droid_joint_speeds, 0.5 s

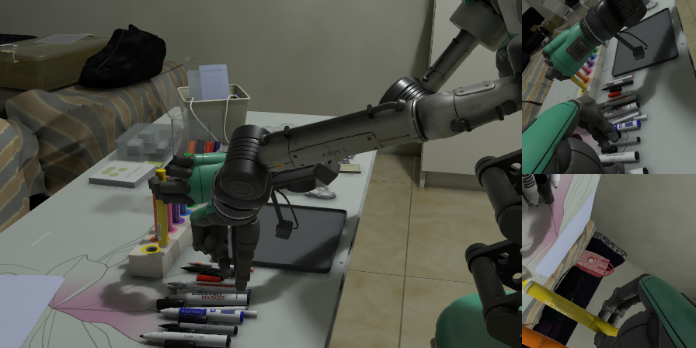R joints 61 -6 -63 67 -57 -47 3, 712 118 616, 90 -43 -12, 44 90 4, 13, tips 16 32 124, 24 60 125, 6 60 125, -10 43 56, -22 42 51. L joints 108 77 -103 95 122 -47 -66, 558 327 576, 1 0 -100, -43 90 -1, 24, tips 15 -27 125, 24 -66 126, 6 -66 126, -10 -40 66, -22 -39 59. Torso joints 36. Base. Camera 415 1120 1016, 13 -93 -35, -99 -14 0

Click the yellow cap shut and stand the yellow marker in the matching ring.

[0.18, 0.02, -0.13, -0.17, 0.09, 0.00, 0.17, 1.00, -0.003, 0.000, 0.000, 0.000, 0.000, 0.000, 0.000, 0.000, 0.000, 0.000, 0.000, 0.000, 0.000, 0.000, 0.000, 0.00, 0.01, 0.00, -0.01, 0.01, 0.01, 0.00, 0.75, 0.000, 0.000, 0.000, 0.000, 0.000, 0.000, 0.000, 0.000, 0.000, 0.000, 0.000, 0.000, 0.000, 0.000, 0.000, -0.001, 0.000, 0.000, 0.000]
